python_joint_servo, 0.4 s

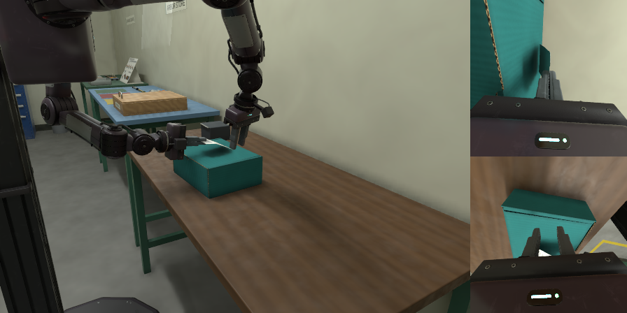R joints 97 36 -121 92 -51 15 38, 500 -133 162, -4 27 -96, -95 -32 -5, 28. L joints -8 5 -64 89 68 -1 -85, 438 -2 145, 99 8 -15, 15 1 99, 0. Torso joints 845. Base. Camera 32 -950 446, 46 82 -33, 87 -49 0
right.servo_j([1.692, 0.634, -2.115, 1.607, -0.882, 0.263, 0.666])
right.gripper.move(0.028)
left.servo_j([-0.139, 0.079, -1.112, 1.561, 1.187, -0.010, -1.475])
left.gripper.move(0.000)
torso.move(0.845)
base.move(0.000, 0.000, 0.000)

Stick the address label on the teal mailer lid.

right.servo_j([1.743, 0.495, -2.169, 1.555, -0.888, 0.295, 0.475])
left.servo_j([-0.141, 0.076, -1.102, 1.547, 1.175, -0.024, -1.464])
left.gripper.move(0.002)
